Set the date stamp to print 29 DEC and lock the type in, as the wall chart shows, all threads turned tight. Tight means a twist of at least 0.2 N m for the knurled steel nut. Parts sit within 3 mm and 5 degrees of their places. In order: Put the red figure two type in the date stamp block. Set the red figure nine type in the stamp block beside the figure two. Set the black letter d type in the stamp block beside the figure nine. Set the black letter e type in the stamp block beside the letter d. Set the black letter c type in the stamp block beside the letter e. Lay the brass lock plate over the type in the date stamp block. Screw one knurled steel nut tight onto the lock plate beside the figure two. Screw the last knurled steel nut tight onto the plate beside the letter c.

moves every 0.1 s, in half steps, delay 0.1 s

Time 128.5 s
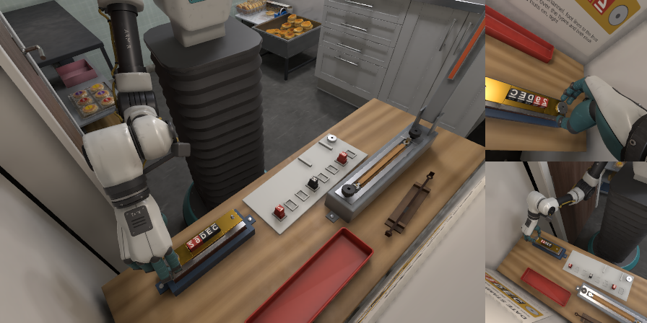C547 R455618301499600500549500413031t515524624i523570626m506570625r490540564l478540558e424599393

R502498500502388498500
R502498502500416498500r500500502
R502496502500456498500
R501496504
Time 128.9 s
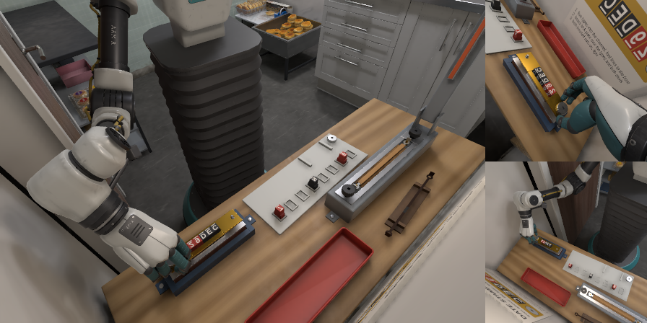C547 R456619300500600499592500461031t515524624i523570626m506570625r490540566l478539560e415590383

hold
hold
hold
Rt500501500i500498499
Rt500504500i500494499m500496500
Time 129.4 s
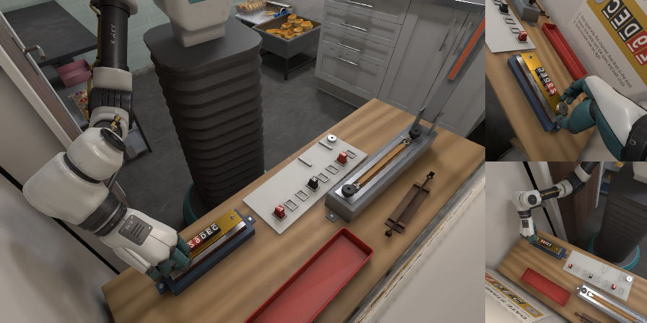C547 R455619300500600500593500463031t515524624i523570626m506570625r490540566l478539560e414589382

Ri500494500
R501498504t500504500i500496500m500496500
Rt500504500i500501500m500496500
Rt500499500m500496500
